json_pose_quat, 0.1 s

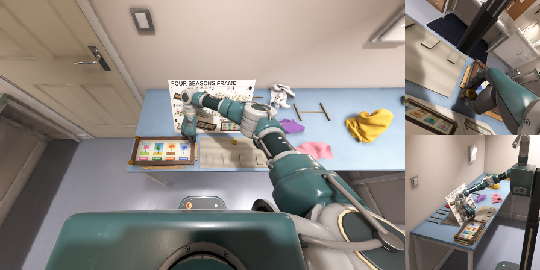R 460 50 834, 1 1 -100, -100 9 -1, 29, tips 15 25 124, 24 68 125, 6 69 126, -10 41 66, -21 39 60. Base. Head 0 62. Camera 119 -1 1495, 47 0 -88, 0 -100 0
{"arm": {"position": [0.460, 0.050, 0.834], "rotation": [0.008, -0.674, 0.739, 0.002], "gripper": 0.029, "thumb": [0.015, 0.025, 0.124], "index": [0.024, 0.068, 0.125], "middle": [0.006, 0.069, 0.126], "ring": [-0.010, 0.041, 0.066], "little": [-0.021, 0.039, 0.060]}, "base": [0.000, 0.000, 0.000], "head": [0.001, 1.081]}

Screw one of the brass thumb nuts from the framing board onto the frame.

{"arm": {"position": [0.461, 0.050, 0.835], "rotation": [0.001, -0.820, 0.572, -0.003], "little": [-0.022, 0.039, 0.060]}}
